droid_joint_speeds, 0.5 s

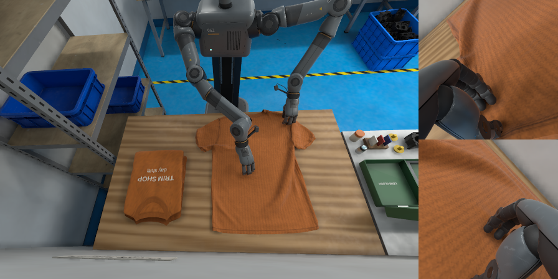R joints 69 -2 -70 40 40 -48 47, 691 152 17, 0 0 -100, 94 35 0, 70, tips 17 3 124, 27 90 125, 6 90 124, -16 90 121. L joints 30 111 -85 133 -5 -27 109, 400 364 18, -1 -1 -100, -100 -9 1, 25, tips 17 -27 123, 25 -67 125, 6 -69 124, -14 -63 121. Torso joints 593. Base. Camera 1065 69 957, -47 -12 -87, -11 99 -8

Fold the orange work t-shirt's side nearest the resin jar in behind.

[0.00, 0.20, 0.09, 0.35, -0.04, -0.23, 0.02, 0.28, 0.000, 0.002, 0.000, 0.000, -0.005, 0.000, 0.000, 0.001, -0.003, 0.000, -0.006, 0.000, 0.05, 0.22, 0.12, 0.21, 0.35, 0.01, -0.24, 0.67, 0.000, 0.008, 0.000, 0.000, -0.006, 0.000, 0.000, -0.006, 0.000, -0.002, -0.017, 0.000, 0.000, 0.000, 0.000, 0.000]
